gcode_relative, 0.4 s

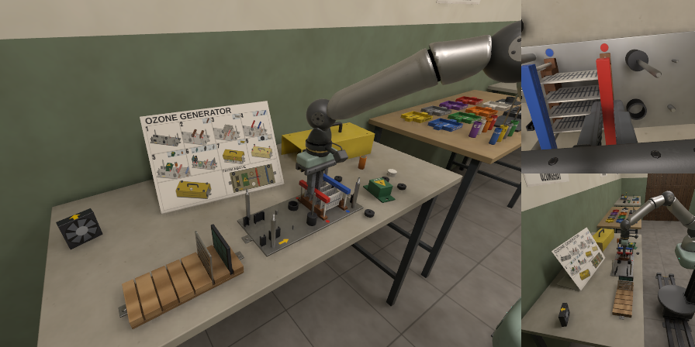R 600 229 82, 0 0 -100, 0 100 0, 13. Base. Camera 136 697 511, 74 -45 -51, -53 -85 -1

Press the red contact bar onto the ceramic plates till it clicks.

G91 G1 X0.0 Y0.0 Z-12.6 A0.0 B0.0 C0.0 S0.0
